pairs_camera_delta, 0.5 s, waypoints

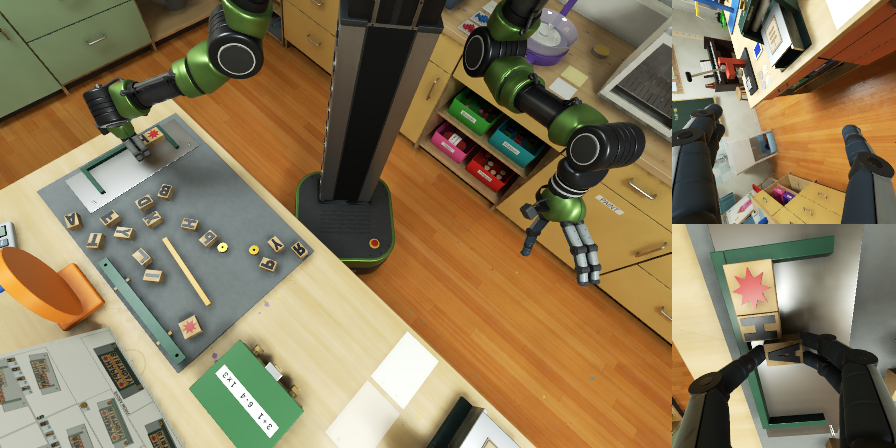R -582 -220 947, -10 40 91, 69 68 -23, 35, tips 0 -26 145, 12 25 147, -12 26 146. L 432 75 642, 8 96 26, -19 -24 95, 126, tips 0 75 145, 12 -74 147, -12 -74 147. Base. Camera 869, 10 -41 -91

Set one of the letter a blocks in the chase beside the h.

R: position x=+3 y=+0 z=+5 grip=-15 thumb thumb_x=+0 thumb_y=+11 thumb_z=-3 index index_x=+0 index_y=-10 index_z=-3 middle middle_x=+0 middle_y=-9 middle_z=-2 | L: position x=+0 y=+0 z=+0 rotation rx=+0.1 ry=-0.1 rz=+0.0 index index_x=+0 index_y=+0 index_z=+0 middle middle_x=+0 middle_y=+0 middle_z=+0 | base forward=+0 left=+0 turn_left=+0.0
